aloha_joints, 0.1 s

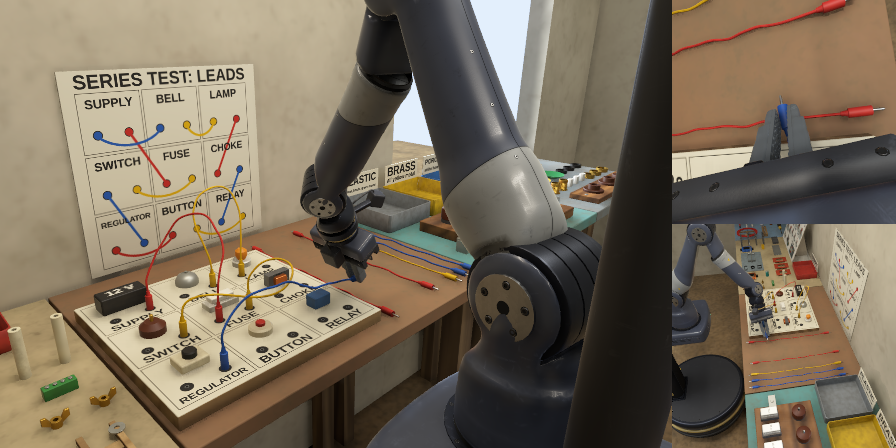R joints 8 39 105 -55 35 -58, 469 -164 54, 15 -50 -85, -99 -13 -10, 10. Torso joints 476. Base. Camera -123 463 467, 67 -65 -34, -70 -72 0
[0.143, 0.674, 1.836, -0.967, 0.607, -1.008, 0.09, 0.476, 0.000, 0.000, 0.000]

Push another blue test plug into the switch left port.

[0.043, 0.543, 1.922, -1.001, 0.619, -0.709, 0.00, 0.476, 0.000, 0.000, 0.000]
